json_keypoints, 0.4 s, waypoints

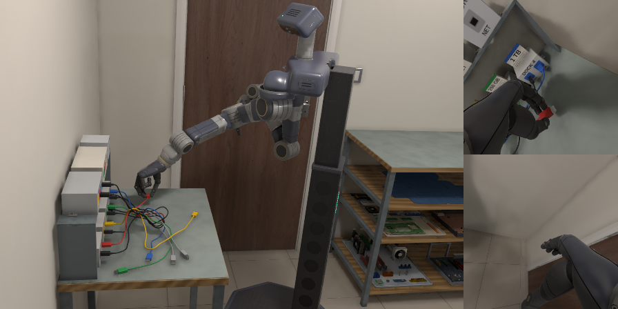R 390 -280 133, 0 0 -100, 100 0 0, 96, tips 15 -12 123, 21 106 124, 4 106 125, -13 107 122, -28 104 102. L 493 336 50, -4 13 -99, -95 -33 0, 12, tips 15 -34 124, 23 -61 125, 6 -60 125, -10 -42 56, -22 -42 51. Base. Camera -224 1760 834, 26 -90 -36, -95 -30 8
{"right": {"points": [389.8, -279.9, 253.3, 331.9, -279.7, 133.2, 447.9, -279.6, 133.4], "thumb": [14.9, -12.0, 123.1], "index": [21.1, 105.7, 124.2], "middle": [4.0, 106.3, 125.3], "ring": [-12.5, 106.7, 121.6], "little": [-28.2, 104.4, 102.2]}, "left": {"points": [497.8, 320.5, 169.0, 478.1, 330.9, 50.1, 507.9, 341.2, 50.2], "thumb": [15.1, -34.4, 123.9], "index": [23.0, -61.4, 124.8], "middle": [6.3, -60.4, 125.2], "ring": [-10.4, -41.7, 56.4], "little": [-22.0, -41.7, 50.9]}, "base": [0.0, 0.0, 0.000]}

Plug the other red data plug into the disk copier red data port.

{"right": {"points": [390.0, -279.6, 253.4, 332.0, -279.4, 133.4, 448.0, -279.4, 133.4]}, "left": {"points": [489.8, 335.5, 205.6, 474.2, 340.8, 86.3, 490.7, 352.6, 86.4], "thumb": [17.2, -56.4, 115.6], "index": [21.7, -50.9, 121.4], "middle": [5.7, -49.4, 120.3], "ring": [-10.5, -42.8, 55.8], "little": [-21.7, -41.6, 50.6]}, "base": [0.2, 0.0, 0.000]}
